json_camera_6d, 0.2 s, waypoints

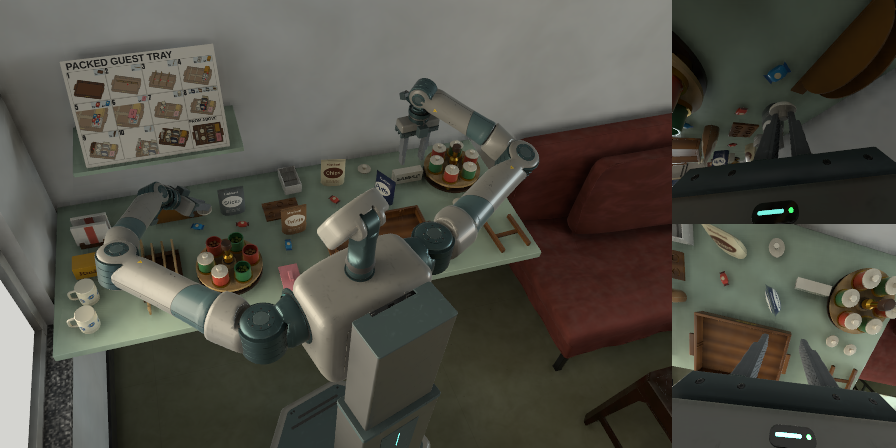R 247 -217 1952, -4 65 76, 93 -25 26, 58. L -444 -62 2001, 38 8 92, -80 -48 37, 16. Base. Camera 1558, 4 -66 -75
{"right": {"position": [0.247, -0.217, 1.952], "rotation": [-0.358, -0.716, 0.599, 0.933, -0.249, 0.260], "gripper": 0.058}, "left": {"position": [-0.444, -0.062, 2.001], "rotation": [-0.468, 0.876, 0.118, -0.800, -0.477, 0.365], "gripper": 0.016}, "base": [0.000, 0.000, 0.000]}

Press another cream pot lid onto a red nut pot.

{"right": {"position": [0.247, -0.217, 1.952], "rotation": [-0.358, -0.717, 0.598, 0.933, -0.249, 0.260], "gripper": 0.058}, "left": {"position": [-0.429, -0.045, 1.945], "rotation": [-0.539, 0.828, 0.154, -0.709, -0.545, 0.447], "gripper": 0.008}, "base": [0.000, 0.000, 0.000]}
